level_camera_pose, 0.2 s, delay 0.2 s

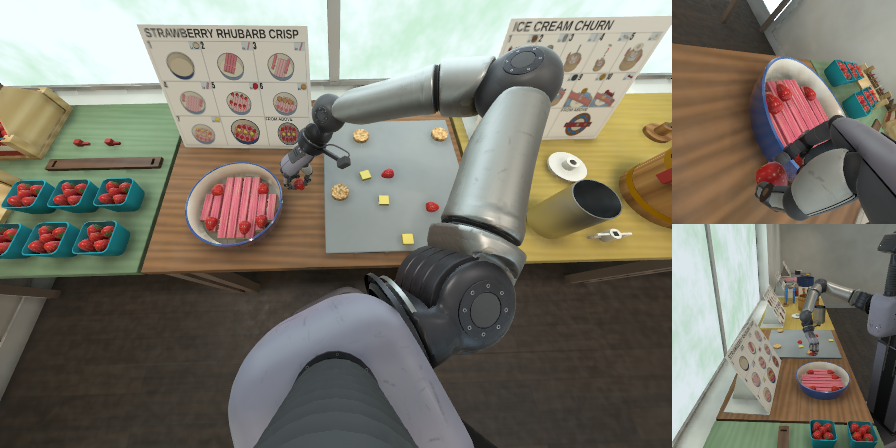R -96 501 325, 1 100 -1, -93 1 -38, 12, tips 13 24 104, 12 59 105, 5 37 55, -8 35 49. Base. Head -26 67. Camera 580, 0 92 39, 100 0 0
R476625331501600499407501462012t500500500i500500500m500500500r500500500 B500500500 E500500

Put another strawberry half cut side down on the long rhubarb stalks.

R448626336500600499405500470000t500506498i501494499m500500501r500500501 E500499
